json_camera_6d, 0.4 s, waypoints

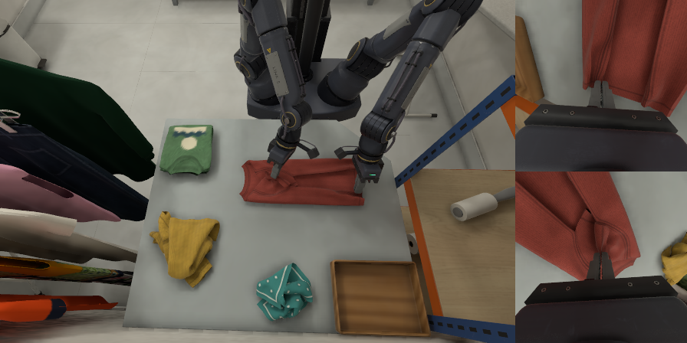R 58 6 859, -21 71 68, -48 53 -70, 3. L 320 54 839, 1 76 65, 2 -65 76, 2. Base. Camera 817, -2 -42 -91
{"right": {"position": [0.058, 0.006, 0.859], "rotation": [0.850, 0.472, -0.233, -0.484, 0.527, -0.698], "gripper": 0.003}, "left": {"position": [0.320, 0.054, 0.839], "rotation": [-1.000, -0.007, 0.026, 0.024, -0.647, 0.762], "gripper": 0.002}, "base": [0.000, 0.000, 0.000]}

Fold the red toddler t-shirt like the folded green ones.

{"right": {"position": [0.058, 0.006, 0.859], "rotation": [0.850, 0.472, -0.234, -0.485, 0.527, -0.698], "gripper": 0.014}, "left": {"position": [0.320, 0.054, 0.839], "rotation": [-1.000, -0.007, 0.026, 0.024, -0.646, 0.763], "gripper": 0.013}, "base": [0.000, 0.000, 0.000]}
